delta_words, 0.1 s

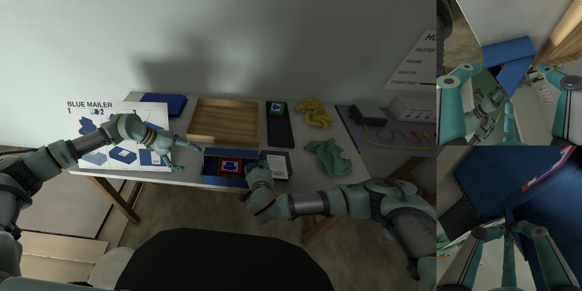R 152 582 416, 11 43 89, -39 -81 44, 0, tips 0 -6 145, 8 5 146, -5 2 145. L -116 547 448, 70 71 13, -27 9 96, 105, tips 0 60 147, 52 -30 147, -52 -30 147. Base. Head 6 48. Camera 690, 0 75 67, 100 0 0

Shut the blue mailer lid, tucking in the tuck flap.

R down 2 away 1 tipaway 0 open 38t500525481i466480468m532482469 L right 1 down 7 away 12 tipnear 7 ccw 1 tipleft 4 open 1t500500500i500500500m500500501 B500500500 E499500
